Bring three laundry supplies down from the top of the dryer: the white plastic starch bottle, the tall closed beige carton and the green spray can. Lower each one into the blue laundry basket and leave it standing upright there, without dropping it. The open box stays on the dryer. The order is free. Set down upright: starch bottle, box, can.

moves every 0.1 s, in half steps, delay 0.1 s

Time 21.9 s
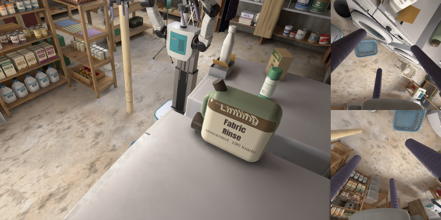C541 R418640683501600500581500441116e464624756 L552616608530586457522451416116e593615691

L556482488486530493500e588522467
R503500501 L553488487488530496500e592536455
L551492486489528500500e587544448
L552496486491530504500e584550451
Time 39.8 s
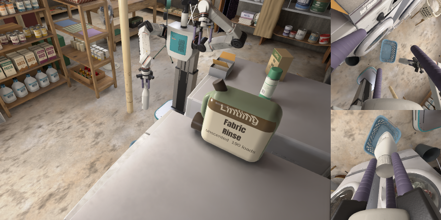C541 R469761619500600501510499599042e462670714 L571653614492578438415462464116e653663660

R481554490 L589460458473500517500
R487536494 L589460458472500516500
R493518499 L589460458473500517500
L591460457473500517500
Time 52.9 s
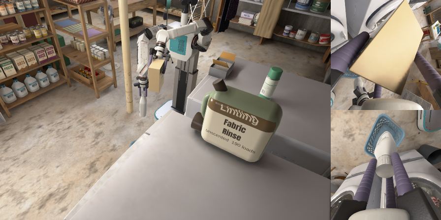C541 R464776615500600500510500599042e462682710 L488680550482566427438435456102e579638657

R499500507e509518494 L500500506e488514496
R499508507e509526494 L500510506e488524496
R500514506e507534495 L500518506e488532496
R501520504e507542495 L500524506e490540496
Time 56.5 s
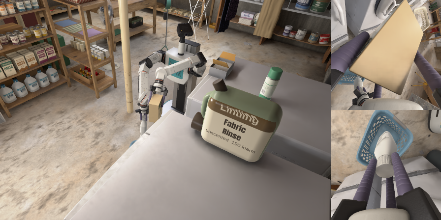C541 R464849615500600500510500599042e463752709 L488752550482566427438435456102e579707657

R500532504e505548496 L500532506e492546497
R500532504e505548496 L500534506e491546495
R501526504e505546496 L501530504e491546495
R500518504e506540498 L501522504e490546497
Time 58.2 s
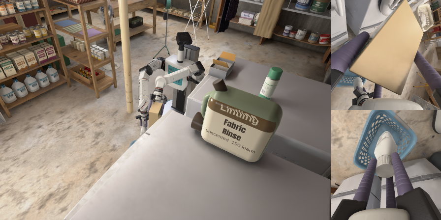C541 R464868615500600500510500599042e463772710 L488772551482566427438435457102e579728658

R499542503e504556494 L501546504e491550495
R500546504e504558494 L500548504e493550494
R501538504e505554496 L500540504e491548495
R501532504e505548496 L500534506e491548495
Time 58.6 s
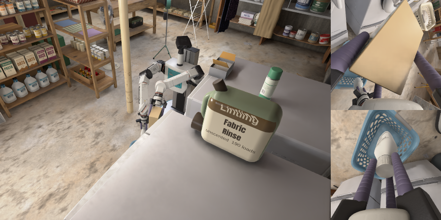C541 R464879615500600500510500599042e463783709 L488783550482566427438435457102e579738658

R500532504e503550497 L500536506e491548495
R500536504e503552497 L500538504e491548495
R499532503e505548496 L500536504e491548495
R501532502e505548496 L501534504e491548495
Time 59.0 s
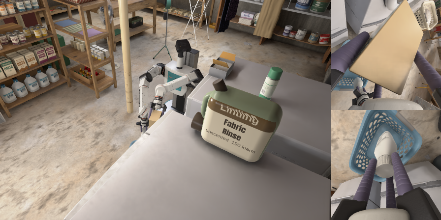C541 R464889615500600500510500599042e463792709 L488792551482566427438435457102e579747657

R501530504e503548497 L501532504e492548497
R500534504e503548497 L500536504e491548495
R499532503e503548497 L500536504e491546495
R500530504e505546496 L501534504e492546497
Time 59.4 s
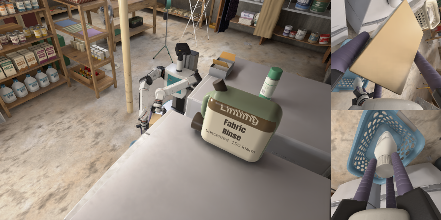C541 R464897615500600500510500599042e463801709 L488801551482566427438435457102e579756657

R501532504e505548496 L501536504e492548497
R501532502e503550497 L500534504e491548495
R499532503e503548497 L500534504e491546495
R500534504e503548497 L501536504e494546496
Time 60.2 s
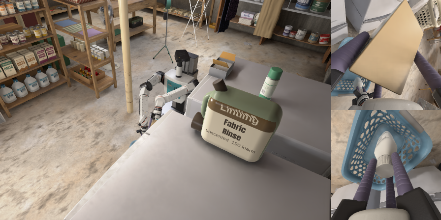C541 R464915615500600500510500599042e463819709 L488819551482566427438435457102e579774657

R499532503e503548497 L501534504e494546496
R499532503e503546497 L501534504e494546496
R499530503e503546497 L501532504e494546496
R501532504e503546497 L500536504e492548497
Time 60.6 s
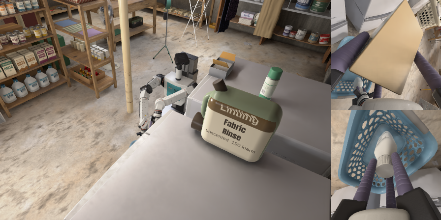C541 R464924615500600500510500599042e463828709 L488828551482566427438435457102e579783657

R501534504e503548497 L500538504e492548497
R501536502e503550497 L500538504e494548496
R499534503e503550497 L501536502e494548496
R499534503e503548497 L501536502e492548497
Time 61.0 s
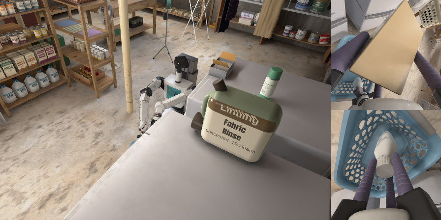C541 R464934615500600500510500599042e463838709 L488837551482566427438435457102e579792657

R499532503e503546497 L500536504e494548496
R501528502e504544499 L500532504e494546496
R501522502e504540499 L501526504e492544497
R501516502e504534499 L501518504e492540497
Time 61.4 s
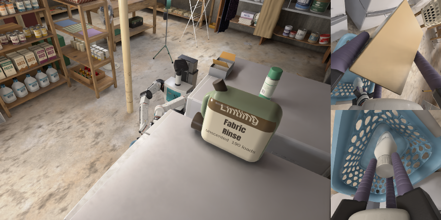C541 R464942615500600500510500599042e463847709 L488846551482566427438435457102e579802657

R501508502e504524499 L501508504e492528497
R499500503 L501502502
hold
hold
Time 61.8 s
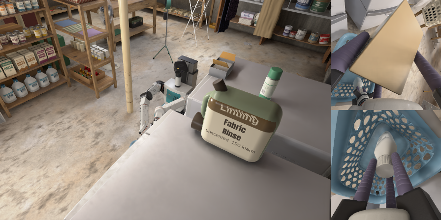C541 R464945615500600500510500599042e463851710 L488848551482566427438435457102e579807658

hold
R501494502
hold
R501504502 L501506504
R499520503499500498500 L500528504
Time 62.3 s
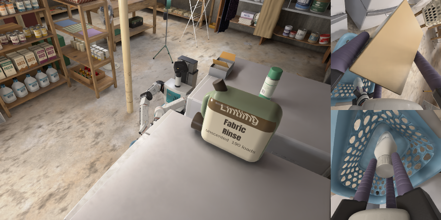C541 R464945615500600500510500599042e463851709 L488849551482566427438435457102e578807658

R497540503499500496500 L499556503
R495554504499500496500 L499580503
R497560503499500496500 L501592504500500500500e491520484
R497552503499500496500 L501598504e488524481
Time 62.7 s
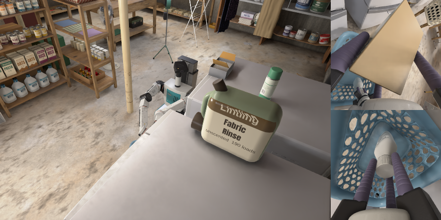C541 R463955615503600499510501599042e461857709 L488861551482565427438434457102e578808657

R497538503 L501598504e482524481
R499524503497500499500 L500598504500500500500e474526484
R501516502 L500600504e470530484
R498512501 L501598504e467532483
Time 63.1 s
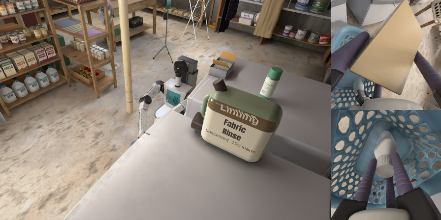C541 R463966615504600498510502599042e460864708 L488884551482566427438434456102e576812654

R499512503 L501598504500498500500e465536484
R501510502 L501600504
R501504502 L501600502
R501500502 L499598503e463548483
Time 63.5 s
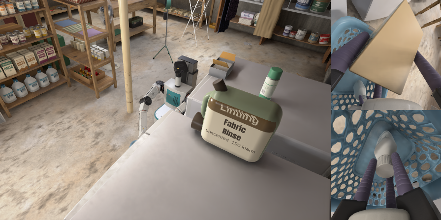C541 R463970615505600497510502599042e461867708 L488907551483566427439435455102e569819651

L500598504500502500500e466554479
L498600505e467558481
L496600506500504500500e468564480
L492600507498504501500e471568481
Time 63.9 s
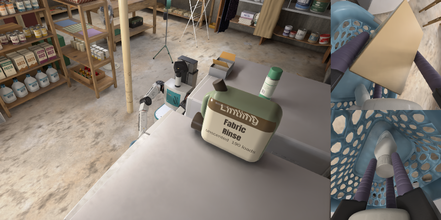C541 R463970615505600497510502599042e461868708 L488931551482566427439435456102e561829647

L490598508498506501500e475572480
L488598509500508500500e479576480
L488596509500508500500
L489598511498510501500
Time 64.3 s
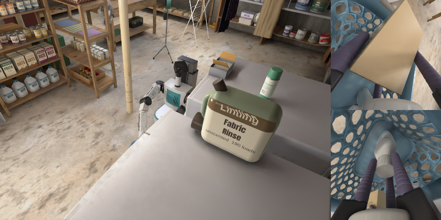C541 R463970615505600497510502599042e461867708 L486954553478566428437435459102e556844643

L489596511498510501500
L488596509500508500500
L491590506500506500500
L497582503
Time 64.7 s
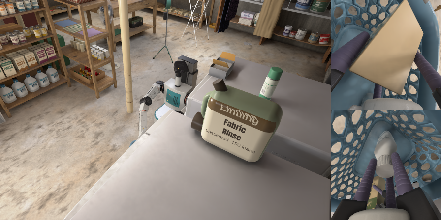C541 R463970615505600497510502599042e461867708 L483977555473567430434435463102e553862641

L499566503497502499500
L499546503
L500530500498500501500
L502520499
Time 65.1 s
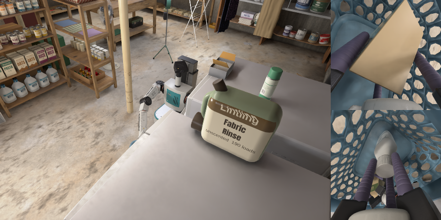C541 R463970615505600497510502599042e461867708 L482993555472567431433435464102e550877642

L500516500
L500514500
L501510502
hold
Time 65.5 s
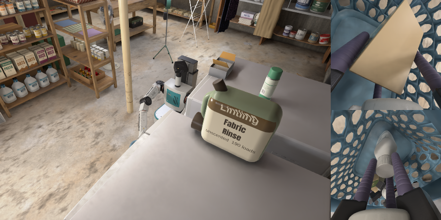C541 R463970615505600497510502599042e461867708 L482998555472566430434434464102e550883643

L501502504
hold
hold
R501496502500500500530 L501500502501500502514
L501498502e506508498
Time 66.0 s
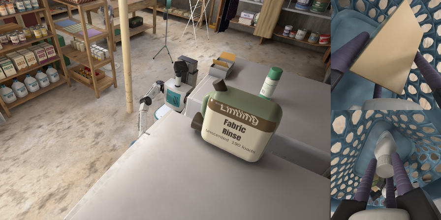C541 R463970615505600497510502599042e461868708 L482999555473566430433434465102e549883643

R501494502 L499498503e507510497
hold
hold
R501494502 L501492502
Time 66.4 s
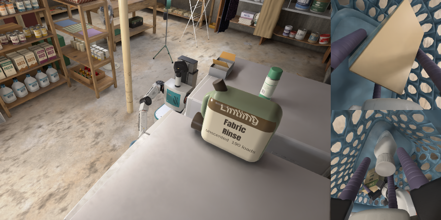C541 R463969615505600497510502599072e461867708 L482999555472566430434434464116e550884643

R501474502 L504478509
R499452503 L507460519
R499436503 L509448522
R499430503 L509450522
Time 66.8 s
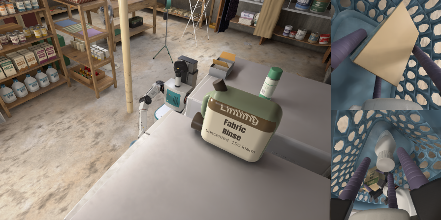C541 R463964615505600497510502599072e460863709 L483994557472566430434434465116e552878641

R499416503 L510450520
R500402504 L509444518
R493396514 L508430510
R483400528502500499504e487432527 L507418501
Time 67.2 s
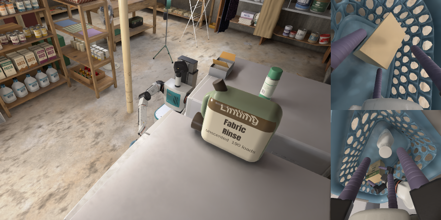C541 R463946616504600497510502599072e458851711 L484983562472566430434434465116e556865639

R472408543 L504408499
R465414557501500502506 L504400499
R462420562 L506398498
R461420565503500501503 L507396497500498500500e516426519
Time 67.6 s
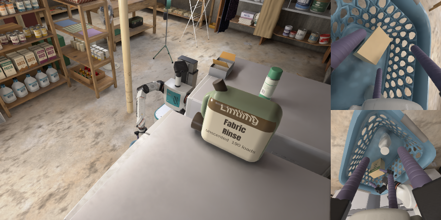C541 R457926624504600497510503599078e453834721 L486964562472566430434434465116e559847641

R461422565 L506396500501498502500
R461422565 L508396499501498504500
R460420566 L511398500500496504500
R459422564503500501505 L512398502498494505500
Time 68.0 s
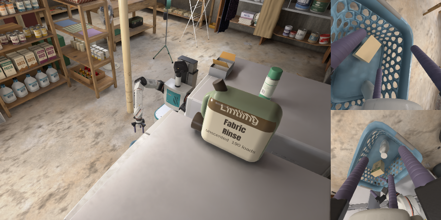C541 R449908638503600497510502599081e446820736 L487941561471565430435433464116e564830645

R459422564 L512398502498494505500
R460422566503500501503e494460556 L512398502500496506500e525444531
R460420566 L512396502500496506500e529448529
R461420563503500501500 L512396502499494507500
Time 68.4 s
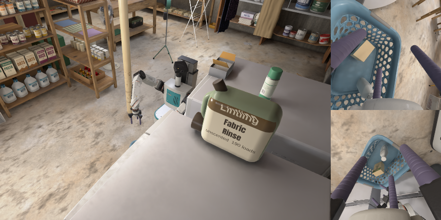C541 R440891652503600498510502599089e442810751 L490919561471563428440430462116e570816653

R459422564 L512398502499494507500
R459422564503500501505 L512398504499494507500
R461422563 L514396503499494507500e533464528
R461422563503502503503 L513398501499496507500e539470521
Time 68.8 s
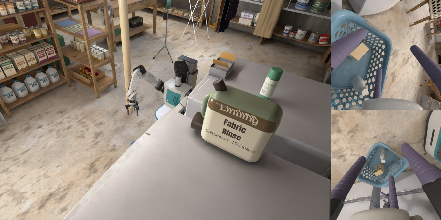C541 R431874666502600498510502599094e441803765 L492896562470561426446426460116e576804661

R459422564 L513398501500496506500e538476519
R461422563 L512398504500494506500e537480517
R462428561503500501500 L512406502499494507500e534486514
R467436552503500501503 L509420501499496507500e528490510
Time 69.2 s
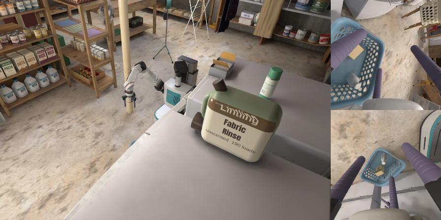C541 R423857680501600499511501599097e443798777 L495873562470559425451423459116e586798666

R474452538503500501500 L507440501500498504500e519494505
R483466526 L505458502499498503500e510496503
R491484514 L504480500
R498494505 L502494499
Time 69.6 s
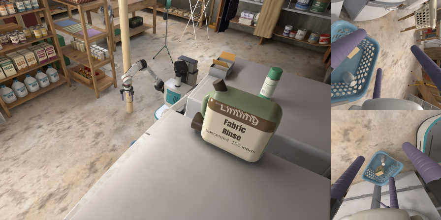C541 R417846688501600500510500599100e445795782 L496860562470557424455421458116e591795669

hold
L501498502
hold
hold
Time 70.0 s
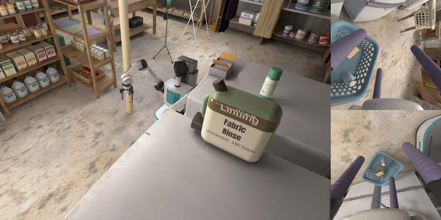C541 R417845689501600500511500599100e445795782 L497859562470557424455421458116e591795669

R502498499 L502500499
R503498497 L503500497
hold
L502498499
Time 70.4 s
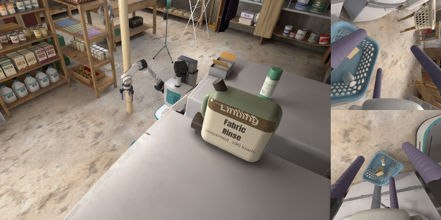C541 R417845688501600500511500599100e445795782 L497859562470557424455421458116e591795669

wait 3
R501494502 L501494502
R501488502e500488496 L501486502e496492495
R503480501e500478496 L500476500e496480495
R503472501e498474494 L501472502e494474496
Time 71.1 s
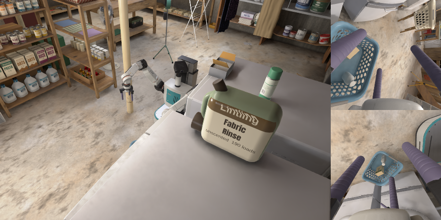C541 R417844688501600500511500599100e445794782 L497858562470557424455421458116e591795668

R500466500e498470494 L501468502e497470497
R500460500e498464494 L501458502e497464497
R501452502e500460496 L503452501e499462496
R501448502e501458493 L501446502e499462496
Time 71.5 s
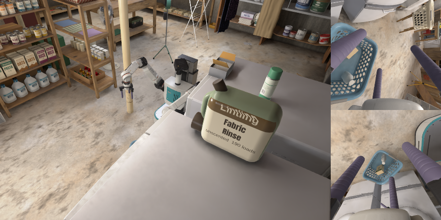C541 R417837688501600500511500599100e445787782 L497851562470557424455421458116e591787669

R501450502e501458493 L500450500e499462496
R501454502e500460494 L500454500e497462497
R501458502e498462494 L501458502e497462497
R503458501e498462494 L501456502e497462497
